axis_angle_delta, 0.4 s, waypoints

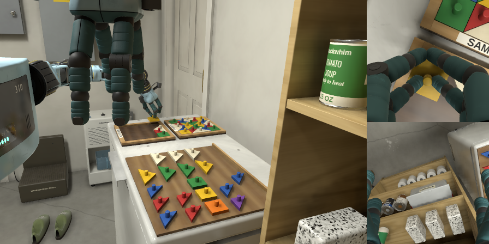R 406 -266 399, 0 0 -100, 0 100 0, 112, tips 19 -66 131, 19 66 131, -19 66 131, -19 -66 131. L 383 723 73, 31 28 -91, 68 -73 1, 0, tips 19 5 131, 19 -8 130, -19 -12 131, -19 12 131. Base. Camera 474 -575 473, 4 95 -32, 100 -3 2

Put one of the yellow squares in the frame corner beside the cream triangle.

right position: 0.0 0.0 0.0; rotation: 0.75 -0.66 -0.01 0.1
left position: 0.1 -0.2 0.0; thumb: 0.0 -0.3 -0.1; index: 0.0 0.3 -0.1; middle: 0.0 0.7 -0.3; ring: 0.0 -0.6 -0.2
base: 0.0 0.0 0.0
